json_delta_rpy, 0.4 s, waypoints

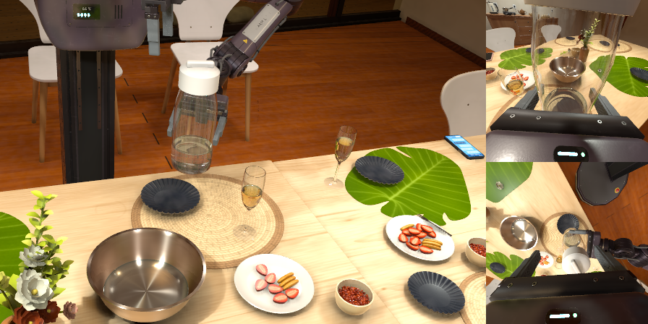R 473 61 411, 4 7 -100, -87 49 -1, 107. L 498 140 192, 80 -50 -33, -54 -84 0, 94. Camera 1493 -249 813, -75 39 -54, 39 91 13

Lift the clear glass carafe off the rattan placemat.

{"right": {"position": {"x": 4.8, "y": 2.1, "z": -6.1}, "rotation": {"roll": -3.7, "pitch": 2.5, "yaw": -11.0}, "grip": 0.95}, "left": {"position": {"x": -15.4, "y": -72.4, "z": 2.2}, "rotation": {"roll": -0.2, "pitch": -0.1, "yaw": -8.1}, "grip": 0.73}}
